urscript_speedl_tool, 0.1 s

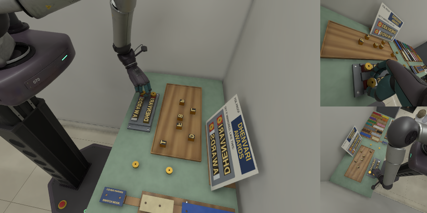R -78 559 620, 0 100 0, 66 0 -75, 31, tips 15 23 124, 24 70 125, 6 70 126, -10 40 64, -22 40 58. Base. Camera 610, 1 73 68, 100 -1 0

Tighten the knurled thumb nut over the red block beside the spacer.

speedl(in_tool([0.002, 0.005, 0.001, -0.07, 0.00, -1.87]), a=5)
rq_move(172)
set_thumb([0.000, 0.000, 0.000])
set_index([0.000, 0.000, 0.000])
set_middle([0.000, 0.000, 0.000])
set_ring([0.001, -0.004, 0.010])
set_little([0.000, 0.000, 0.000])
set_base([0.000, 0.000, 0.00])
